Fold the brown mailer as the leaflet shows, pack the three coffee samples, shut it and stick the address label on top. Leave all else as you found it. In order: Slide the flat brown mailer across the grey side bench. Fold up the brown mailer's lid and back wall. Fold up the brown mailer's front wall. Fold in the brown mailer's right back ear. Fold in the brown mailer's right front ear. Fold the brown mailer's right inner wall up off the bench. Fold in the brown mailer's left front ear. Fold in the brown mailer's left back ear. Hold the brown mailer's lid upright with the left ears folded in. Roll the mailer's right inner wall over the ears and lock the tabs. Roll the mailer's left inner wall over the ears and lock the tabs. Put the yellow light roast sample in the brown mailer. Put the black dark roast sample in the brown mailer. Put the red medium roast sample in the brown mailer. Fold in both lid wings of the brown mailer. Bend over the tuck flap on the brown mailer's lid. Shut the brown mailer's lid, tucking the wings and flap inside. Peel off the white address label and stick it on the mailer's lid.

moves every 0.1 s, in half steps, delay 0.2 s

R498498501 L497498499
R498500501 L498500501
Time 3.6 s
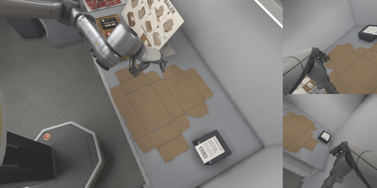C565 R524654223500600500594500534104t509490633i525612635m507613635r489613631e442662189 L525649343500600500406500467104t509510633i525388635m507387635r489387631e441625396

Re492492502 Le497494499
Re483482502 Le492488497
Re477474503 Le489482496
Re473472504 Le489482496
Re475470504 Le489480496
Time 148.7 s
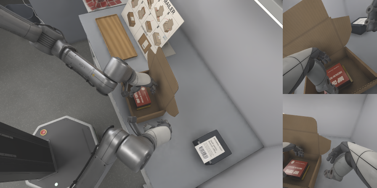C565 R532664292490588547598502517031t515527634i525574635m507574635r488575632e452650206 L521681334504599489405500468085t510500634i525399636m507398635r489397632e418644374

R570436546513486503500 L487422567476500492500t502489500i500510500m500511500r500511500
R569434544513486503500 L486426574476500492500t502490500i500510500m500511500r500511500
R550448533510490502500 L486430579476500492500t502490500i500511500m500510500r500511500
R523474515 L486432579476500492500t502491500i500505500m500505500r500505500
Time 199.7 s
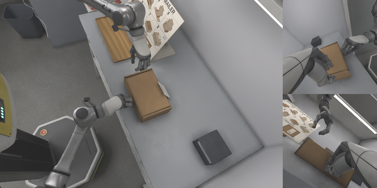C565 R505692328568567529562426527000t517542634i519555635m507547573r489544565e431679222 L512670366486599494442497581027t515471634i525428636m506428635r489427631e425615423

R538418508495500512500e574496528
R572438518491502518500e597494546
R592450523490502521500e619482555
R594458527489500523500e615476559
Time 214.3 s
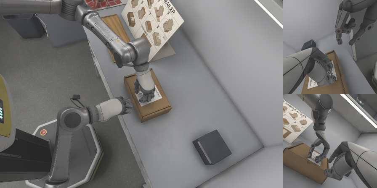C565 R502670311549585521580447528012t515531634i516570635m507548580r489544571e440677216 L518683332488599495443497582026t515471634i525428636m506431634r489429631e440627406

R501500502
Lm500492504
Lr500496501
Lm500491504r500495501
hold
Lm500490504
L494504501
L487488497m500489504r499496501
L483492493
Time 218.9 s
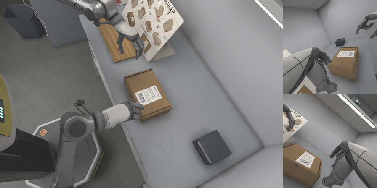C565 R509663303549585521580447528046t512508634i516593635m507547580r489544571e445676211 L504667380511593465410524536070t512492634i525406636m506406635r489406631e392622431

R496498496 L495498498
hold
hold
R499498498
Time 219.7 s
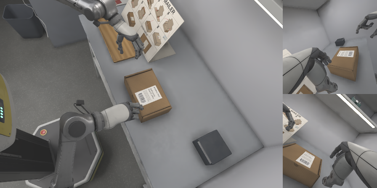C565 R508663303549585521580447528046t512508634i516593635m507547580r489544571e445676211 L504668380511593465410524537070t512492634i525406636m506406635r489406631e392622431

hold
hold
hold
hold
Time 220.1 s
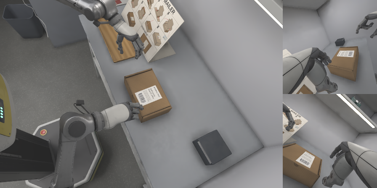C565 R508663303549585521580447528046t512508634i516593635m507547580r489544571e444676211 L504668380511593465410524537070t512492634i525406636m506406635r489406631e392622431

done
